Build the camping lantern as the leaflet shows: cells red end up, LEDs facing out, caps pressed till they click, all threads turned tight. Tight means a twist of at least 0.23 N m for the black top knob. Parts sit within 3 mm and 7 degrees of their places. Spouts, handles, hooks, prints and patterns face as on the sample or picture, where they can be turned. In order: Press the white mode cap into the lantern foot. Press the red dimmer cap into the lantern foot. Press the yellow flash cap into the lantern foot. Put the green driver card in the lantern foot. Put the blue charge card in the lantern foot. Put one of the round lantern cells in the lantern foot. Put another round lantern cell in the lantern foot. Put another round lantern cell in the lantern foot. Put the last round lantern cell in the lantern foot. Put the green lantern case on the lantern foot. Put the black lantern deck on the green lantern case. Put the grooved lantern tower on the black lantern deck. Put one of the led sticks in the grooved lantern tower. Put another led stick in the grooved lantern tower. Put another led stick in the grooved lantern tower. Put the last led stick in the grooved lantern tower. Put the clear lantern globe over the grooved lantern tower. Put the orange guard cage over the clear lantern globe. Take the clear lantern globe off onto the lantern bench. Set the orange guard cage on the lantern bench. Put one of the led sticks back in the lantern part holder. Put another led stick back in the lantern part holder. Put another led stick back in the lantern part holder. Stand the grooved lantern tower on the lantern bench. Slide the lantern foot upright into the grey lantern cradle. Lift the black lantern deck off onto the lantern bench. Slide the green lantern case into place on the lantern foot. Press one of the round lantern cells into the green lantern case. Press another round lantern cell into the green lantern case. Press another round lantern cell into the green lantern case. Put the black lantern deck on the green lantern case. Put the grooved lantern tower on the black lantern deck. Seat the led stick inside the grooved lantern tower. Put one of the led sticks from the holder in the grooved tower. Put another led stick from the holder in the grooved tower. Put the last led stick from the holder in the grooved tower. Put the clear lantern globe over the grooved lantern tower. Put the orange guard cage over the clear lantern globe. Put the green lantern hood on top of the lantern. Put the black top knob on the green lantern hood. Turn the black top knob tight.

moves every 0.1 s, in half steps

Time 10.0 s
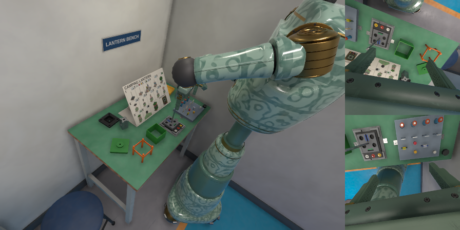C542 R576665498501600500546499589110e638607462 L542649436499600500453500412110e524566371

hold
R496494503 L500492500
R489488506 L500478498
R468484515 L491456493
R445484527 L479434483
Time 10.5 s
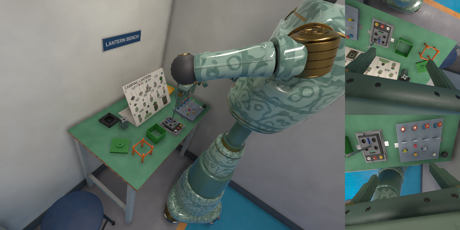C542 R571663500501600500546500589110e635607463 L540642435499600501453500412110e522563370

R427492536 L463424473
R415504541 L449424461
R417518539 L438428453
R430534531 L431436448
R455538521 L429446444
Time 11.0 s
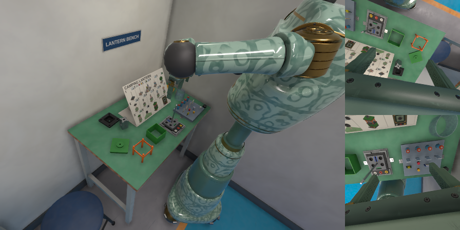C542 R551667510502600500546499589110e615599477 L524623423499600501453500412110e516549355

R479532511 L426452443
R495520505 L424456441
R500508500 L422458439500500500500
L422462439
L420464440
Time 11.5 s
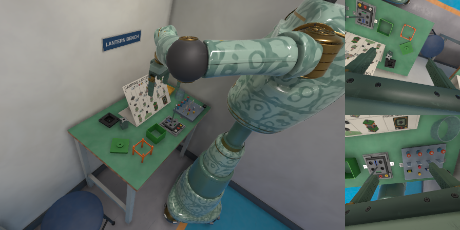C542 R549671511501600500546499589110e611597481 L505612409499600501453501412110e516541338

L420468440
L420470440
L420472440
L420472438
L418472438
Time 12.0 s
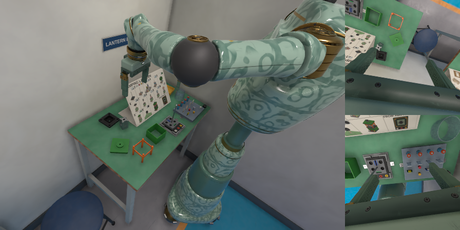C542 R549671511501600500546499589110e612597481 L480603390500600500453500412110e518537329

L418474438
L422476441500500502500
L427480447
L441484457
L461488472
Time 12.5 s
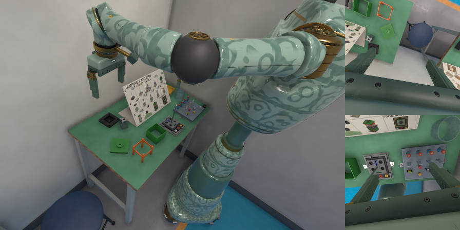C542 R549671511501600500546499589110e612597481 L461598376500600501453501412110e518536330

L482494487
L495498495
hold
hold
B500501499
B499505494
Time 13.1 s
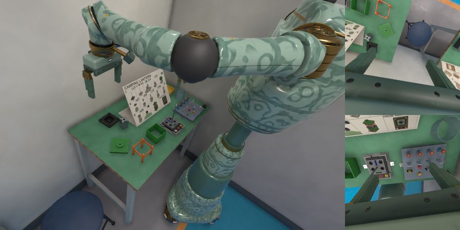C542 R549671511501600500546499589110e612597480 L460598375499600500453500412110e517536331

L500498500 B498512486
B498520477
B497527468
B496533461
B496537455
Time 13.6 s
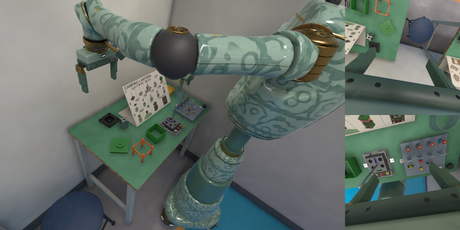C542 R555671506501600500555500584110e614597470 L453597380499600500445500417110e506536331

B496540452
B496542451
B496542451
B497539453
B497536458
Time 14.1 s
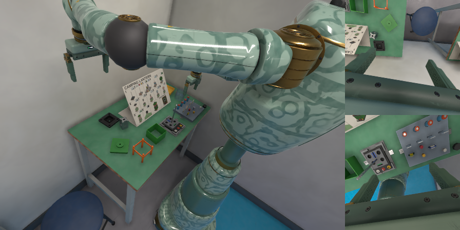C542 R565671497501600500569499572110e617597451 L441598392499600501430500428110e485536333

B497531464
B497525471
B498517479
B498509489
hold
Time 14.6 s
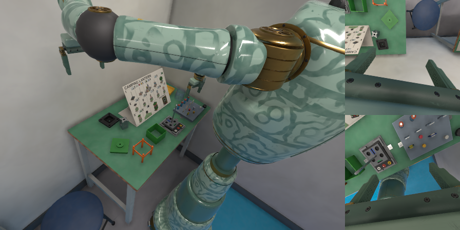C542 R569671491501600500576499565110e617597440 L436598398500600501424500435110e474536336

hold
hold
hold
hold
hold
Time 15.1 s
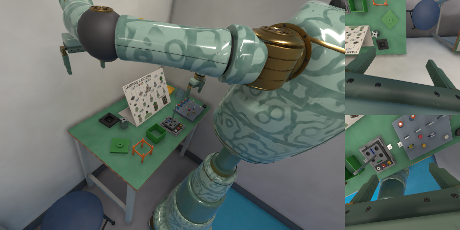C542 R570671491501600500576499565110e617597440 L437597399499600500424500435110e474536336

Re514500514
Re527496528
R502500500e530492536
R500500498e528490538
R499500496e526488540
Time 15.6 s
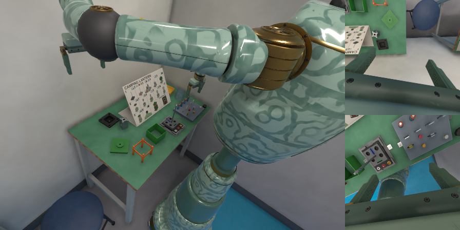C542 R569671492501600500576499565110e622595447 L437597399499600500424500435110e474536336

Re525484541
R502498498498498500500e520480539
R502500498e516476540
Re512474541
R502500498e508472537
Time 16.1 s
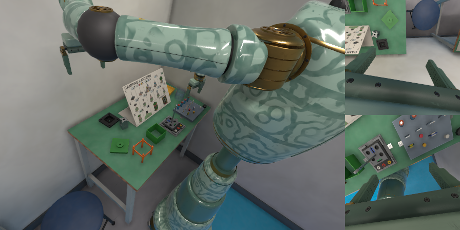C542 R569671491501600500575499566110e628590458 L437597399499600500424500435110e474536336

Re505470536
R502498498498500500500e501468534
R502500498e497468535
R502500500e495466531
R504500499e494466529
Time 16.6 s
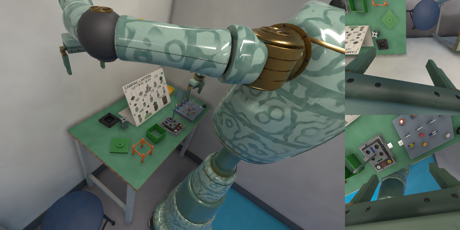C542 R569671491501600500576499565110e628581467 L436598399499600500424500435110e474536336

Re490468524
hold
hold
R502500498
hold
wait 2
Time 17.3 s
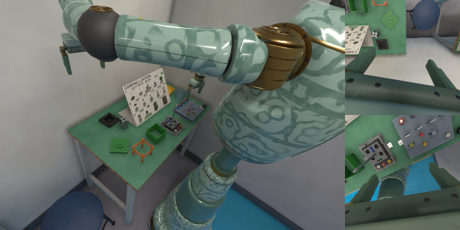C542 R569671491501600500575500566110e627577470 L436598399499600500424500435110e474536336

L500500500
L502504500
Re501502508 L502506500e500512498
L500508498e501518496
L500510498e500518500
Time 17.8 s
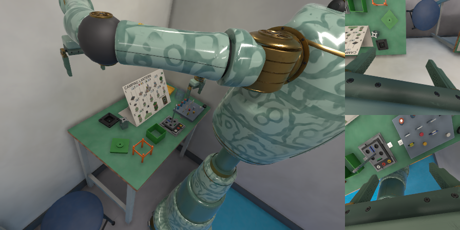C542 R569671491500600500576500566110e627578471 L436599399499600500424500435110e474538336

R500496500e505506507 L500510500e500516500
Re507508507 L502516500e500518500
R502498500e507510509 L502518500e500522500
Re508512511 L502518500e500524500
Re510514511 L500522500e500526500
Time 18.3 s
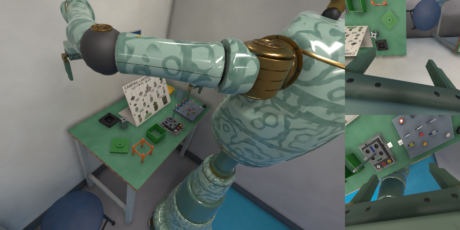C542 R569671491500600500575500566110e630580473 L437604399499600501424500435110e474543336

Re510514511 L500524500e500528500
Re508514511 L502526500e500530500
R502500500500500498500e510516513 L502528500e500532498
R502498500e510518513 L500530498e500534498
Re512518512 L500530498e500536500
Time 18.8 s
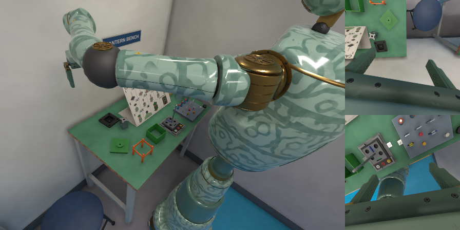C542 R569671491501600500576499565110e632584476 L436612399499600501424500435110e474552336

Re512516512 L500532500e500536500
Re510518513 L502536500e500538500
Re510520513 L502536500e500540500
R502500500e512522512 L500538498e500542500
Re510520513 L500540498e500544500
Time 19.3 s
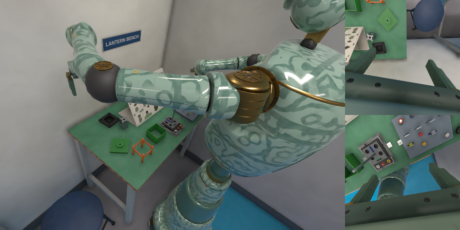C542 R569671492501600500576499565110e636590480 L436623399499600500424500435110e474562336

Re510520513 L502540500e500544500
Re508522511 L502542500e500546500
Re508522511 L500544500e500546500
Re508520511 L500544500e500544500
Re508520511 L500544500e500544498
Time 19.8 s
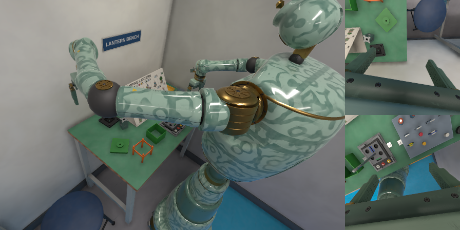C542 R569671491501600500576499565110e638595483 L436635399499600501424500435110e474575336

Re508522511 L502544498e498546498
Re508524511 L502546498e498548498
Re506522511 L500546500e498548500
R502500500e506522511 L500546500e498548500
Re505522509 L502544500e498548498
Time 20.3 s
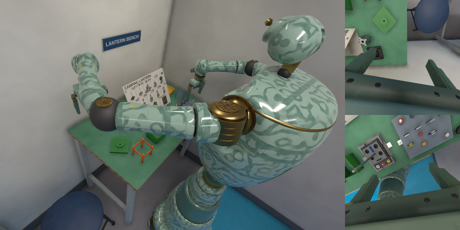C542 R569671491501600500576499565110e640601486 L436648399499600500424500435110e473588335

Re504520510 L502540500e498544498
Re504520510 L500540500e498542500
Re504520510 L500540500e498542498
Re502520510 L500538500e498542498
Re502520510 L502538500e496542499
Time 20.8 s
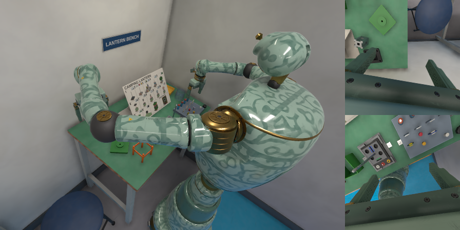C542 R569671491501600500576500565110e641607489 L436659399499600501424500435110e472600335

R502500500e502520510 L502542498e496544499
Re502520510 L500542498e496544499
Re502522510 L500542498e496544499
Re499522508 L502540500e496544499
Re499518508 L502538500e496542499
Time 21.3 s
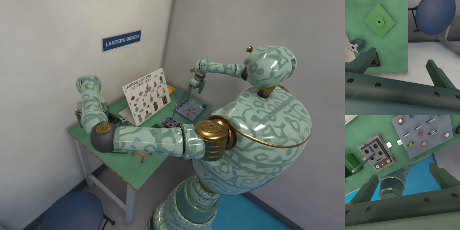C542 R569671491501600500576500565110e642613491 L437670399499600500424500435110e471612334

Re499518508 L500538500e496540499
R502500500e499518508 L500538500e496540499
Re499518508 L500538500e496540499
Re497518509 L502536498e496540499
Re497516509 L502536498e496538499
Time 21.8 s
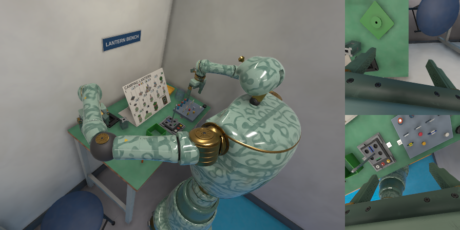C542 R569671491501600500576500565110e642618493 L436680399499600501424500435110e470623334

Re497514509 L500534500e494536499
R502502500e497518509 L500532500e494538499
Re497518509 L502530500e493538497
R500500500e495516509 L502528500e493536497
Re495514507 L500526498e494532499
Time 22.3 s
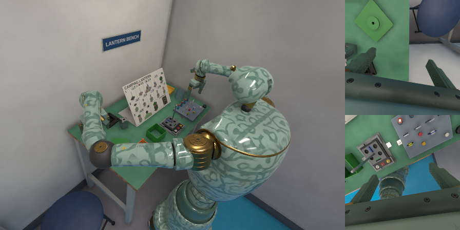C542 R570671491500600500576500565110e641622496 L437689399499600501424500435110e469633333

Re497512505 L500524500e496526501
Re497510505 L500520500e498522500
Re497510505 L502520498e498522500
Re497508505 L502520498e498520498
Re497508505 L500516500e496518499
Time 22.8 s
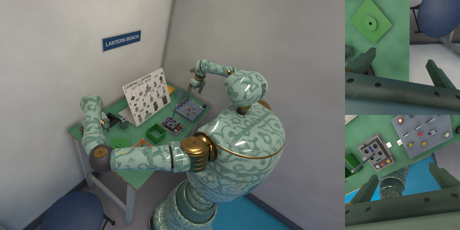C542 R569671491500600499576500565110e641625497 L437695399499600501424500435110e468639332

R502502500 L500512500e498516498
L502510500e498512500
L502508498e500510500
L502506498e500508498
L500504500
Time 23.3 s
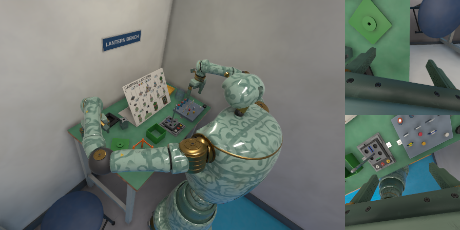C542 R569671491500600499576500565110e641626497 L437697398499600501424500435110e467642332

hold
hold
hold
R507506509502500500460
R517512520502500500460
R536522535500500500460
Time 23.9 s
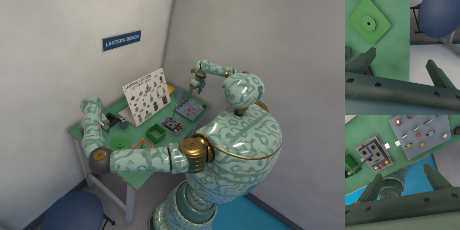C542 R571672493501600500576499565089e643627497 L436697399499600501424500435110e467643332

R550530549500500500460
R558538560500500500462
R560544564
R563550565
R560552564
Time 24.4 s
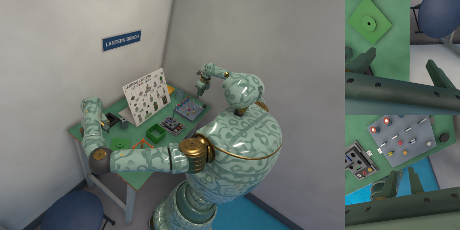C542 R587683509501600500576499565026e657634495 L436697399499600501424500435110e467643332

R558558560
R553564555
R548574549
R543580542
R531586532
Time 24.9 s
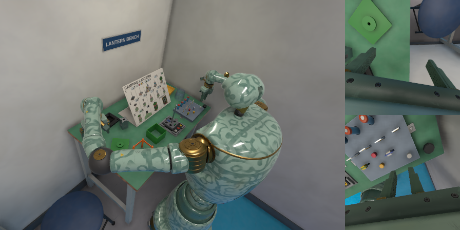C542 R601702524501600500576499565026e665641491 L437697399499600501424500435110e467643332

R521588521
R510572511
R503552504
R500530500
R500516498
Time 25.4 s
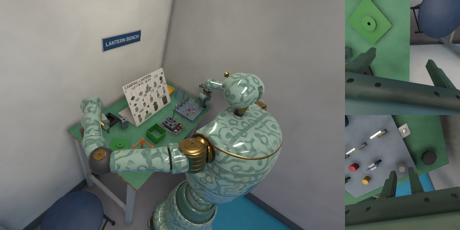C542 R604719527502600500576499565026e664647490 L436697399499600501424500435110e467643332

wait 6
R500498500
hold
hold
hold
R500506500
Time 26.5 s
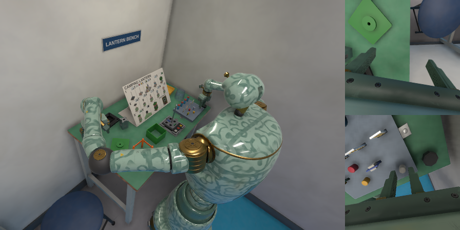C542 R604720527501600501576499565026e664647490 L437697399499600501424500435110e467643332

R500514502500500502500
R500518502
R500516502500500502500
R500510500
hold
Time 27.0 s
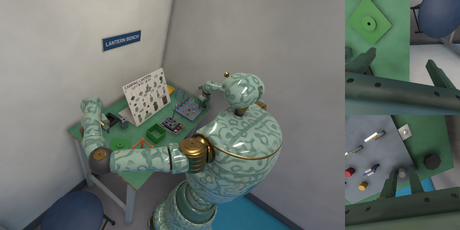C542 R604724528500600501576499565026e663649490 L437697399499600501424500435110e467643332

R500500500
R500500500500500500474
hold
hold
hold
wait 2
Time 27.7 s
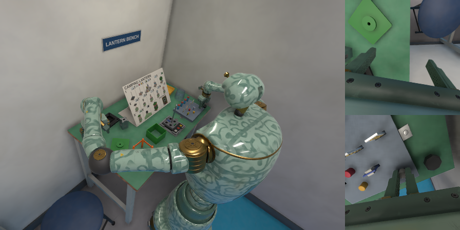C542 R604724528500600501576500565014e663649490 L436697399499600501424500435110e467643332

R500486498
R496476490
R481470467500498500500
R465472443500494500500
R452476424500492500500
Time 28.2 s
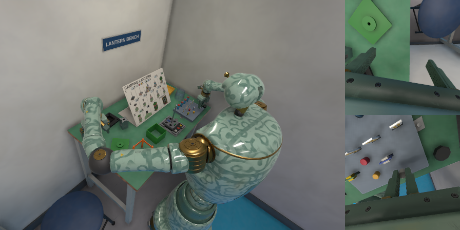C542 R598718519500600501574499567014e664647490 L437697399499600501424500435110e467643332

R446482413498492500500
R444488410498492498500
R444490410498490500500
R446494409498490500500
R447496409498490500500
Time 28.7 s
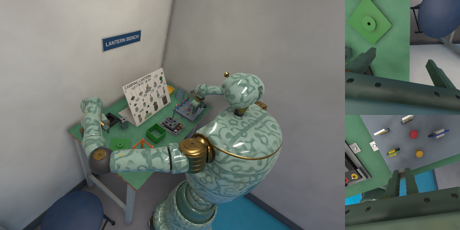C542 R584715497500600501569500573014e656649493 L436698399499600501424500435110e467643332

R447498407500490500500
R447498407500492500500
R449500407498492500500
R449502409498490500500
R447504409500490500500
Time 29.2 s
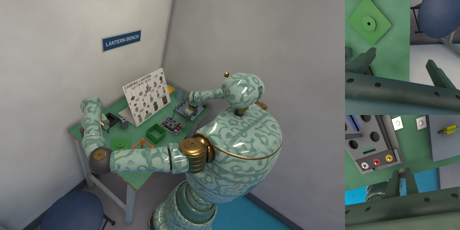C542 R568716470500600500561500579014e638653494 L437697399499600501424500435110e467643332

R444506412500492500500
R436508429498492500500
R434510450498494500500
R447514474498496502500
R467518493
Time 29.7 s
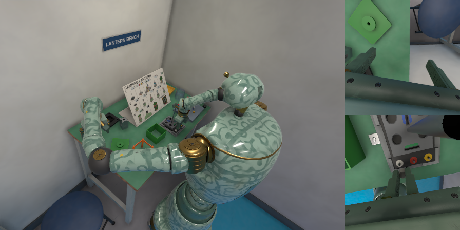C542 R552719455500600499557500582014e616657490 L436698399499600501424500435110e467643332

R486516500
R496510503
R500506500
hold
hold
hold
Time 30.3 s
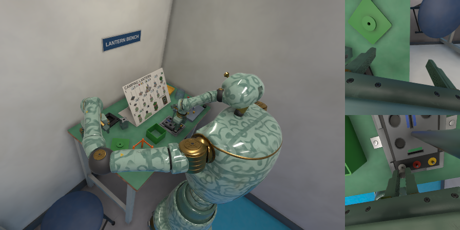C542 R551721456500600499557501582014e615659489 L436698399499600501424500435110e467643332

R498504502
R496512503
R498516500
R500514498
R500508500
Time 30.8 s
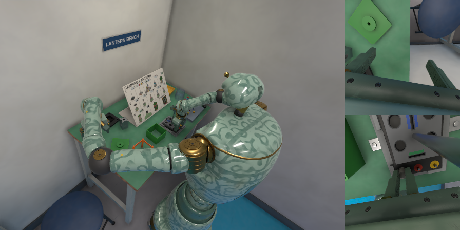C542 R550725456500600499557501582014e615661488 L436698399499600501424500435110e467643332

R500502500
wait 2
R502508500
R502516500
R502522500
R502528500500500500500
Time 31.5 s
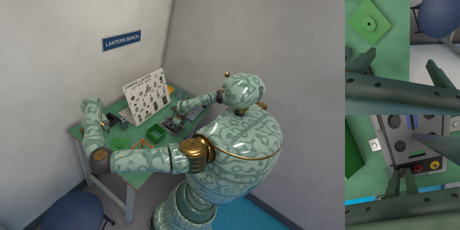C542 R550725456499600500557501582014e615662488 L437697398499600501424500435110e467643332

R500528500
hold
hold
R502516500
R502506500500500500510
